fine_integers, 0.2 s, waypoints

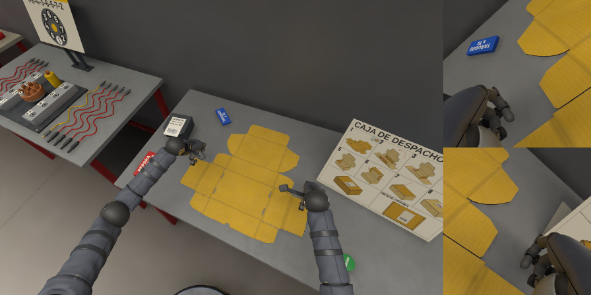R 705 -199 837, -10 0 -99, 99 1 -10, 26, tips 17 19 106, 16 76 107, 6 44 74, -10 40 66, -21 39 60. L 702 283 838, -10 0 -100, -100 0 10, 26, tips 16 -19 106, 16 -75 107, 6 -43 74, -10 -40 66, -21 -39 60. Base. Camera 315 -111 1702, 46 31 -83, 45 -89 -8
70524,-19862,83678,-21584,-21747,1107,2583,1650,1897,10613,1643,7557,10735,600,4404,7407,-964,4046,6617,-2086,3945,5953,70221,28342,83806,21715,-21701,-1102,2566,1597,-1860,10636,1629,-7505,10739,605,-4347,7422,-968,-4017,6620,-2087,-3923,5984,0,0,0

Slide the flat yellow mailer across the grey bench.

70414,-19940,82010,-21585,-21747,1108,2609,1659,1875,10612,1644,7572,10740,601,4405,7419,-968,4051,6654,-2069,3885,5922,70084,28302,82037,21721,-21686,-1087,2592,1598,-1853,10629,1626,-7536,10757,606,-4347,7432,-971,-4015,6619,-2068,-3885,5922,2,0,-1
